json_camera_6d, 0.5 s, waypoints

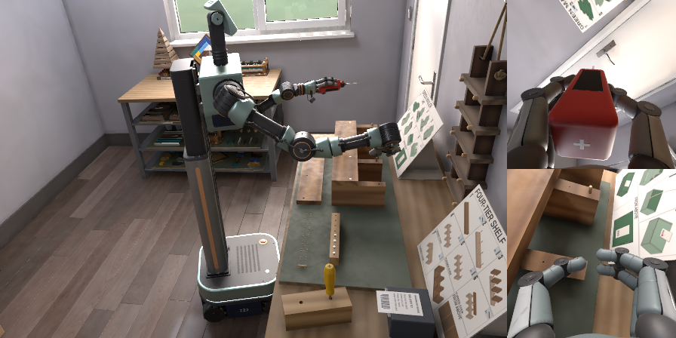R 541 -65 1657, 21 26 94, 96 -25 -14, 13, tips 0 -16 129, 12 15 130, -12 14 131. L 403 -423 2012, 99 -12 -1, 5 32 95, 35, tips 0 25 144, 12 -28 147, -12 -27 147. Base. Camera 1784, -10 -86 -51
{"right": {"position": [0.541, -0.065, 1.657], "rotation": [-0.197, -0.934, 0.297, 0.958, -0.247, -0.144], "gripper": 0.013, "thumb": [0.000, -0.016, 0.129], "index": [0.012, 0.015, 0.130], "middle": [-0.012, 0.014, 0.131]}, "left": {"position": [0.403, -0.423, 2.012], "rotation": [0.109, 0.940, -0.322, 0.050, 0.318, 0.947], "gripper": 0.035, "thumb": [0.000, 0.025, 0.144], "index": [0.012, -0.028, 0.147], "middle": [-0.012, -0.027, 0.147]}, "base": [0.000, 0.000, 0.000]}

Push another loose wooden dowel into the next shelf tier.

{"right": {"position": [0.544, -0.051, 1.663], "rotation": [-0.195, -0.934, 0.299, 0.959, -0.246, -0.141], "gripper": 0.013, "thumb": [0.000, -0.016, 0.130], "index": [0.012, 0.014, 0.130], "middle": [-0.012, 0.014, 0.131]}, "left": {"position": [0.402, -0.424, 2.011], "rotation": [0.108, 0.941, -0.322, 0.050, 0.318, 0.947], "gripper": 0.020, "thumb": [0.000, -0.010, 0.126], "index": [0.012, 0.001, 0.136], "middle": [-0.012, -0.001, 0.138]}, "base": [0.000, 0.000, 0.000]}
